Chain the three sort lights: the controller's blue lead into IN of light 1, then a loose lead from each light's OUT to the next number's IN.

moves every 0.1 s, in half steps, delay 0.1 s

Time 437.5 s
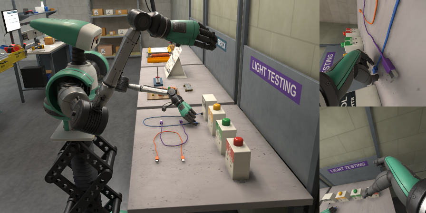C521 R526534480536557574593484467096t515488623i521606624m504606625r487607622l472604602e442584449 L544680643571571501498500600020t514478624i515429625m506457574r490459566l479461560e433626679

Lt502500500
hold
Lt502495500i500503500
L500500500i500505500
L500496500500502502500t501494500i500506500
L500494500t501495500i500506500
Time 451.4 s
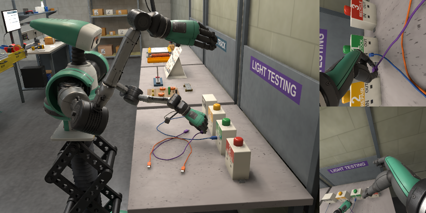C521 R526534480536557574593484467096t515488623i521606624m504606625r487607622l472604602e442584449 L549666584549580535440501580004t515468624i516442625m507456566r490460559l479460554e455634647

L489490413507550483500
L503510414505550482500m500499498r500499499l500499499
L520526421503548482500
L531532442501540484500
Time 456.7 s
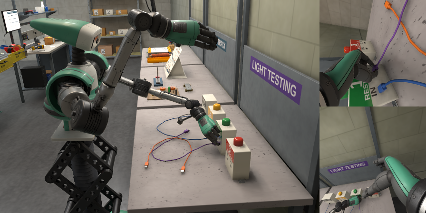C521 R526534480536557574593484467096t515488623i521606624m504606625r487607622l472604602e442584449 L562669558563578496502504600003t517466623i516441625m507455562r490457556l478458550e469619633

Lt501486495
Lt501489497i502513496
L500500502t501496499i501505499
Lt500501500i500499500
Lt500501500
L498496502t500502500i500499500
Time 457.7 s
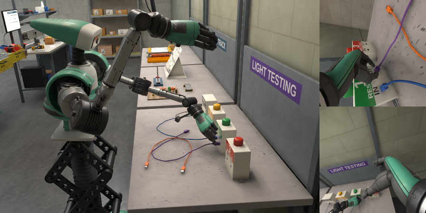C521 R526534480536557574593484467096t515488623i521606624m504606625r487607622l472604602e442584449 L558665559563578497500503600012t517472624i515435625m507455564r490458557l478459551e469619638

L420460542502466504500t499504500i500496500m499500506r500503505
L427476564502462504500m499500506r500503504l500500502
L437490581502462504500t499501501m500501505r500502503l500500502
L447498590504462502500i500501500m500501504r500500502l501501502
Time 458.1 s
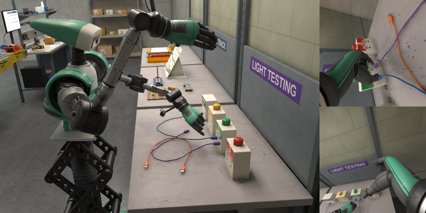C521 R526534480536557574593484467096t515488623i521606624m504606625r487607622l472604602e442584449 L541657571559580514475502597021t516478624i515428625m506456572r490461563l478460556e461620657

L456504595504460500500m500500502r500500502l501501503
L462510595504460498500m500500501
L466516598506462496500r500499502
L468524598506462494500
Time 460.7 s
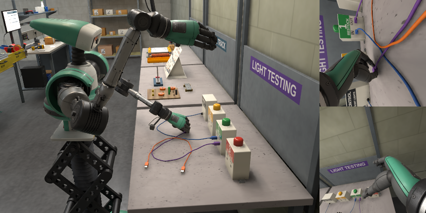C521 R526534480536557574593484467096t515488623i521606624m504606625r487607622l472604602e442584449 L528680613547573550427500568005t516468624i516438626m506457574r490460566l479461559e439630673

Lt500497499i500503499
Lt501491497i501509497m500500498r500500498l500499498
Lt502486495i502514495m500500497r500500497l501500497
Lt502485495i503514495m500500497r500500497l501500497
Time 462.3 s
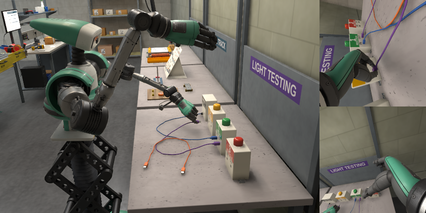C521 R526534480536557574593484467096t515488623i521606624m504606625r487607622l472604602e442584449 L546668622566574512482500598003t515466624i516441625m507456563r490459557l478459551e444607683

L540504505498524494500e518524477
L528504502
L518500499500506498500
L508500499
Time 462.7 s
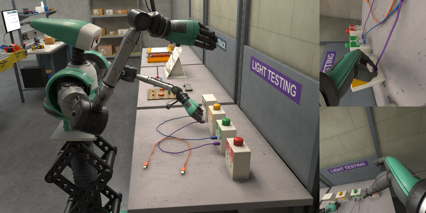C521 R526534481536557574593484467096t515488623i521606624m504606625r487607622l472604602e442584449 L552668623569572505492500600003t515466624i516441625m507455563r490458556l478458551e447610679

hold
hold
hold
L504500498492502495500
L510502501489502493500
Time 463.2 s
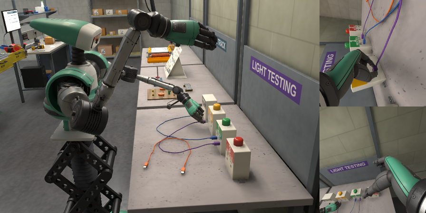C521 R526534480536557574593484467096t515488623i521606624m504606625r487607622l472604602e442584449 L553668623569572505493500600003t515466624i516441625m507455563r490458556l478458551e448611679

L512502503491502493500
L514498501
L512500501
L510498501500504500500
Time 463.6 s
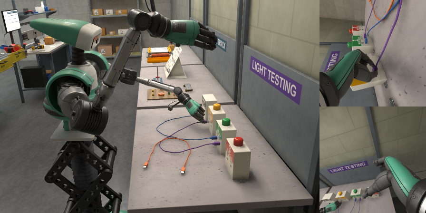C521 R526534481536557574593484467096t515488623i521606624m504606625r487607622l472604602e442584449 L556669623572570500494506600003t516466624i516441625m507455563r490458556l478458551e448614677

L510498503
L512498505500504500500
hold
L508500503
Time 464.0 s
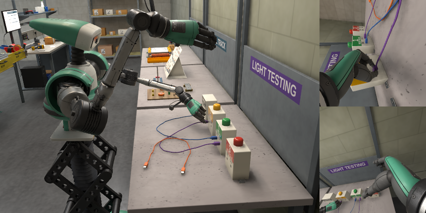C521 R525534480536557574593483467096t515488623i521606624m504606625r487607622l472604602e442584449 L556669623571570498497506600003t517466624i516441625m507455563r490458556l478458551e448615676

hold
hold
L506500502500502498500t501482494i502519493r500499500
L508498503500506498500t503471488i505529486m500500501l500500501
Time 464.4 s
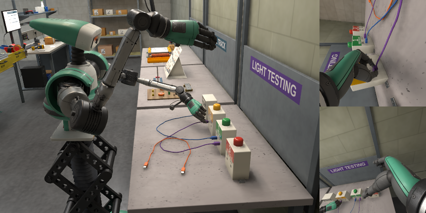C521 R526534480536557574593484467096t515488623i521606624m504606625r487607622l472604602e442584449 L557669624571570498497506600003t517466624i516440625m507455563r490458556l478458551e448615676

L512498505500506500500t503467484i507533482
L515498507500506500500t503467484i507534482
L521496508m500500499l501500500
L525498508500502498500
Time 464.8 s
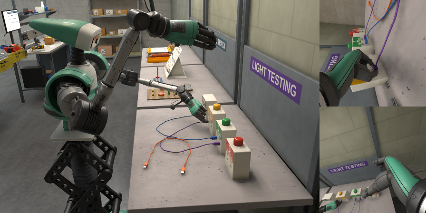C521 R525534480536557574593483467096t515488623i521606624m504606625r487607622l472604602e442584449 L557669624571570495502506600002t518464624i516440625m507455564r490457556l478458552e449616674

L527498510
L529498510
L529498510
hold
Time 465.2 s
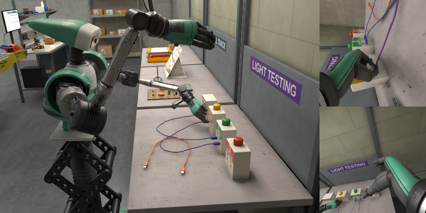C521 R525534480536557574593483467096t515488623i521606624m504606625r487607622l472604602e442584449 L559668624571570493504506600001t521463623i516439626m507455562r490457556l478458551e451617672

hold
hold
Lt499467483i507538479
L525500510502496498500t499465481i508539477
L529500510504496498500
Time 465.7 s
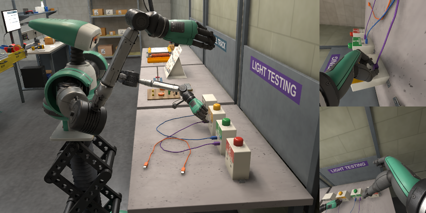C521 R525534480536557574593483467096t515488623i521606624m504606625r487607622l472604602e442584449 L559668624571570493504505600000t522462623i516439626m507455562r490457556l478458551e452616672

L529500510504496498500i508541476
L523500508
hold
hold
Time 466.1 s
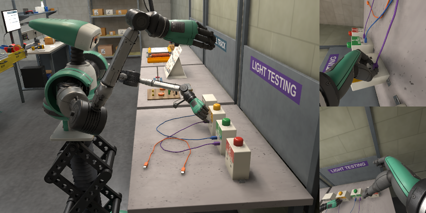C521 R525534480536557574593483467096t515488623i521606624m504606625r487607622l472604602e442584449 L560668625570571495504503600000t522460622i516437626m507455562r490457556l478458551e453616671

hold
L512500505500494498500t498470484i507539479l500500499
L502500502500492498500t497476489i506534484r500499499
L496502500500492498500t497479491i505530487
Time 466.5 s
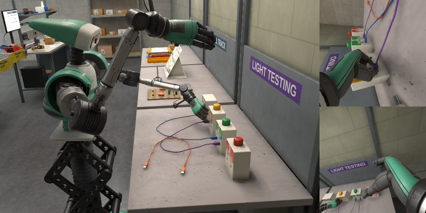C521 R525534480536557574593483467096t515488623i521606624m504606625r487607622l472604602e442584449 L560668625571571496503503600000t522461622i516437626m507455562r490457556l478458551e452616672

L492500497500492498500t496482493i504527489
L492500497t497483494i504524491
Lt498484494i503522492
Lt499484494i503520493
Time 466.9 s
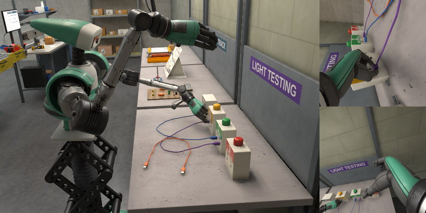C521 R526534480536557574593484467096t515488623i521606624m504606625r487607622l472604602e442584449 L559668624572570499499503600002t519464624i515438626m507455562r490457556l478458550e450615674

Li503519493
Lt500489496i502514495
L498500500t500496499i500505499
Lt500501500i500499500
L500498502t500501500i500499500
L498494502t500502500i500499500
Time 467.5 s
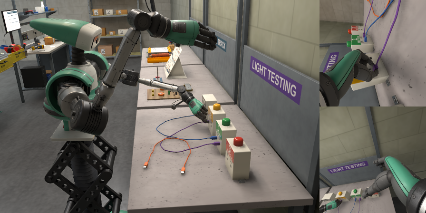C521 R526534480536557574593484467096t515488623i521606624m504606625r487607622l472604602e442584449 L559669624572570499499503600004t519465624i515436626m507455562r490457556l478458550e450615674

L484482499t500502500i500498500e493484517
L466468497500502500500t500506500i500496499m500500502r500501501l500501501e479472532
L439456487500516500500t498510500i500492499r500501502l501503503
L418454473500534500500t497509500i500494499m500500505r500502506l500501504
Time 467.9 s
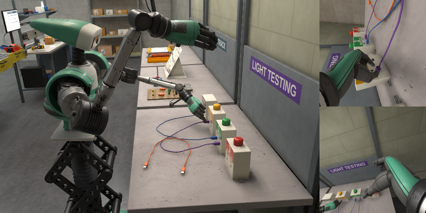C521 R526534480536557574593484467096t515488623i521606624m504606625r487607622l472604602e442584449 L555664624572570498500503600010t519469624i515433626m507455563r490457556l478459551e448613677

L409464457502544500500i500497500m500500506r500501504l501501503
L412478443502548500500t498503500m500500506r500501507l501500505
L417488431500550502500m499500505r500501505
L422494424500550502500m499501504r500501503l500500504e506504494
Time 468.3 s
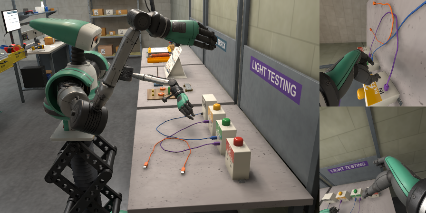C521 R526534481536557574593484467096t515488623i521606624m504606625r487607622l472604602e442584449 L537657613568570478530502595020t516477624i515428625m507456570r490459563l479461557e441610683

L426496420500550500500m500501503r500500502e517504487
L428498418500552500500r500500501
L430502416500550502500
L432502416500550500500
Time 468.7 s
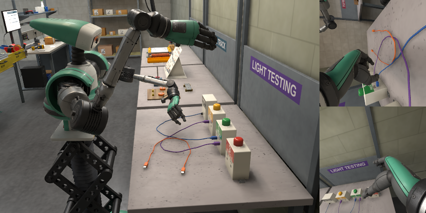C521 R526534480536557574593484467096t515488623i521606624m504606625r487607622l472604602e442584449 L521657596556570455561502579020t516478624i515428626m506457574r490460566l478461559e443611681

L434504417500550500500
L437504415502550500500e542512457
L437506415502548500500e546510450
L439508415500548500500e545514443
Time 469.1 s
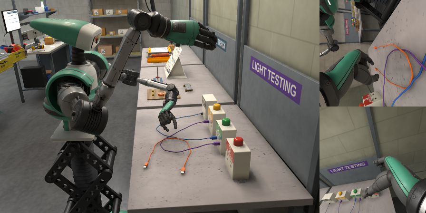C521 R526534480536557574593484467096t515488623i521606624m504606625r487607622l472604602e442584449 L507658577537571440585501553020t516478624i515428626m506457574r490460566l478461559e450615674

L439512413500548500500e545516433
L441514411502548500500
L441516411502548500500
L443522413500548500500
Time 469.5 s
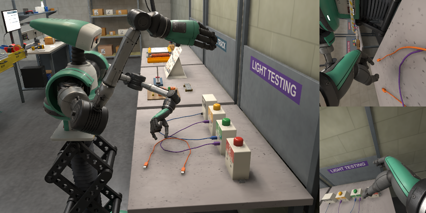C521 R526534480536557574593484467096t515488623i521606624m504606625r487607622l472604602e442584449 L492661556511571430599501517020t516478624i515428626m506457574r490460566l478461559e462619656

L445530413500548498500
L448536418500548498500e529508394
L459540433500540500500e520506405
L474538454500528500500e510506427
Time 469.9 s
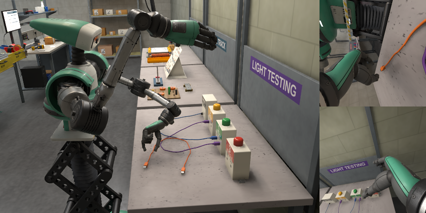C521 R526534480536557574593484467096t515488623i521606624m504606625r487607622l472604602e442584449 L481667541491571430599500487020t516478624i515428626m506457574r490460566l478461559e467621640

L486532475500514500500
L495522488
L498514496
L498506498
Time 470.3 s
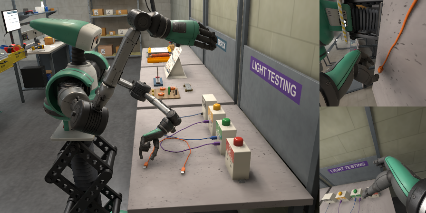C521 R526534480536557574593484467096t515488623i521606624m504606625r487607622l472604602e442584449 L478674536484571431597500478020t516478624i515428626m506457574r490460566l478461559e468623628

L500502500
hold
hold
hold
L500514496t500498501i500503500
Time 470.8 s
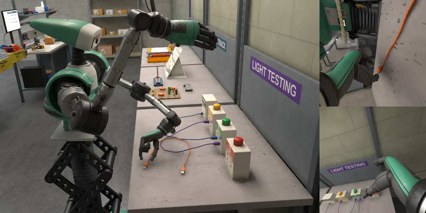C521 R526534480536557574593484467096t515488623i521606624m504606625r487607622l472604602e442584449 L478674536484571431598500478020t516478624i515428626m506457574r490460566l478461559e467623628

L499526490502500498500t500496501i500505500
L499526488i500505500
L499514492t500494500i500506500
L500508498t499494500i500506500
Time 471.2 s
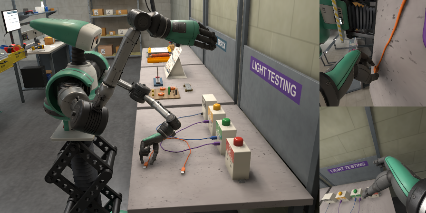C521 R526534480536557574593484467096t515488623i521606624m504606625r487607622l472604602e442584449 L478679534485572432598500478013t516473625i515434626m506457574r490460566l478461559e467624625

L500504500t499494500i500506500
Lt499494500i500506500
Lt500494500i501506500
Lt501497499i501504499
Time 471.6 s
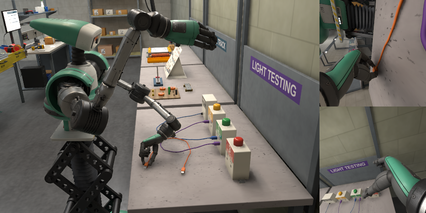C521 R526534480536557574593484467096t515488623i521606624m504606625r487607622l472604602e442584449 L478679534485572432598500478005t515468625i515439626m506457574r490460566l478461559e467625625

Lt501491497i501509497m500500499r500500498l501500499
Lt502485494i502515494m500500497r500500497l501500497
Lt502483494i503516494r500500497
Lt502482494i503516494m500500497r500500497l501500497
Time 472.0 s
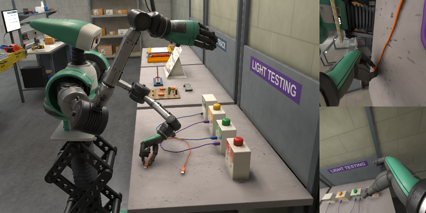C521 R526534480536557574593484467096t515488623i521606624m504606625r487607622l472604602e442584449 L478679534485572432598500478003t515467624i516441626m507456572r490460563l479461557e467625625

Lm500500497r500500497
L500496502i502516494m500500497r500500497l500500498
L502484504500498500500
L507466513500492500500m500500497r500500497l500500498
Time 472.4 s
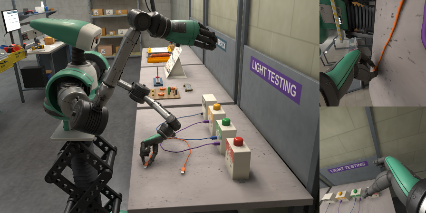C521 R526534480536557574593484467096t515488623i521606624m504606625r487607622l472604602e442584449 L478679534485572432598500478003t515466624i516441626m507456568r490460560l479460555e467625625

L523450534500474500500
L540442555500458500500m500500497r500499498l500499498e494482598
L552448572500448502500e485480611
L558460579500446502500t502483494m500499497r499499499l500499499
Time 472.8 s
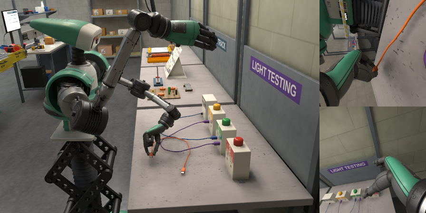C521 R526534480536557574593484467096t515488623i521606624m504606625r487607622l472604602e442584449 L485669542500572430600500499003t515466624i516441626m507456565r490460558l479460552e467622638

L560474579500446502500
L564478577500448502500r500499499l500499499
L566484578500448502500
L566490578500446502500e462484569
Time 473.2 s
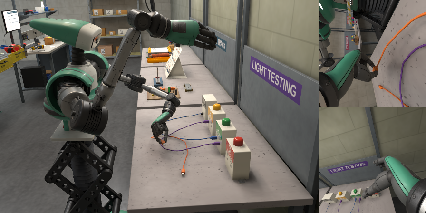C521 R526534480536557574593484467096t515488623i521606624m504606625r487607622l472604602e442584449 L499663559525572435593501537003t515466624i516441626m507455563r490459557l478459551e461620657

L566494578500446500500r500499499e463482561
L568494578500448500500e466484553
L570496576500448500500e468486544
L572502574500446502500e473486536
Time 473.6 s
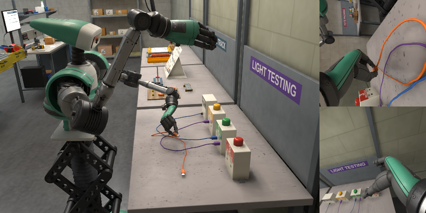C521 R526534480536557574593484467096t515488623i521606624m504606625r487607622l472604602e442584449 L514662575547572449572501569003t515466624i516441626m507455563r490458556l478458551e453616670

L574502572500446502500
L575506570500446500500
L577508568500446500500
L579512567500446500500
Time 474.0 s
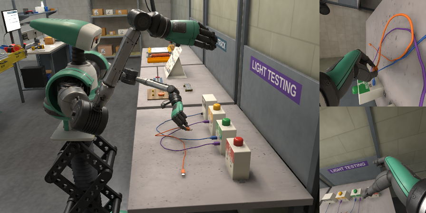C521 R526534480536557574593484467096t515488623i521606624m504606625r487607622l472604602e442584449 L530662591562573470541502591003t515466624i516441626m507455563r490458556l478458551e448614676

L583516561500446500500e508488499
L584520555500448500500e517488491
L571518540500458500500e521492486
L554516524500472500500
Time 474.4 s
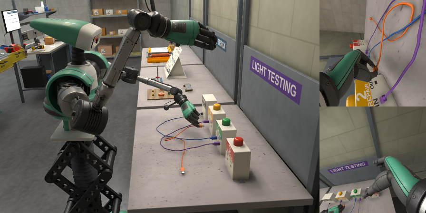C521 R526534480536557574593484467096t515488623i521606624m504606625r487607622l472604602e442584449 L547666605568573494505503600003t515466624i516441626m507455563r490458556l478458551e450612676

L535512511500486498500
L520508504
L508504501
L504502498
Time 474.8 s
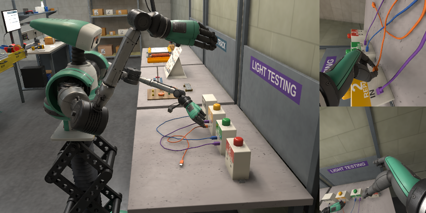C521 R526534480536557574593484467096t515488623i521606624m504606625r487607622l472604602e442584449 L554668608568573500496503600003t515466624i516441626m507455563r490458556l478458551e453613673

hold
hold
hold
L502498502502502498500
L506498502504502498500
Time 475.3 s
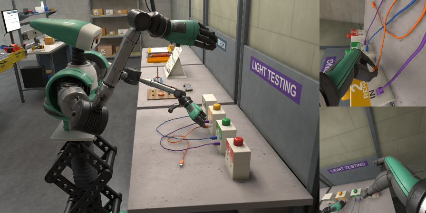C521 R526534480536557574593484467096t515488623i521606624m504606625r487607622l472604602e442584449 L554669608569573500497503600003t515466624i516441626m507455563r490458556l478458551e453613673

L510498501
L512500499
L512498501500502500500
L510498503500504500500
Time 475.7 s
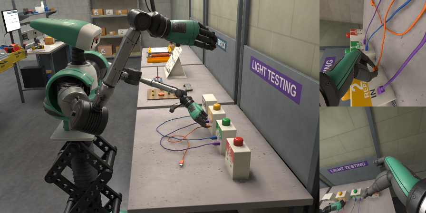C521 R526534480536557574593484467096t515488623i521606624m504606625r487607622l472604602e442584449 L556669608569573501497501600003t516466624i516441626m507455563r490458556l478458551e454613671

L510498505500504498500t500484495i503517494r499499500
L512500505500504498500
hold
hold
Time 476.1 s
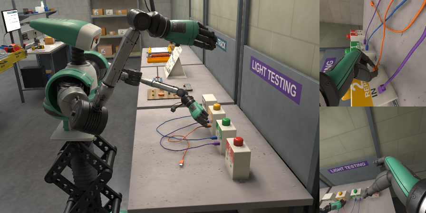C521 R525534480536557574593484467096t515488623i521606624m504606625r487607622l472604602e442584449 L557668608569572499500501600003t516466624i516441626m507455563r490457556l478458551e455614670

L506502500500500500500
hold
Lt500480493i504520492
L508500503500502500500t502469487i506530485m500500501
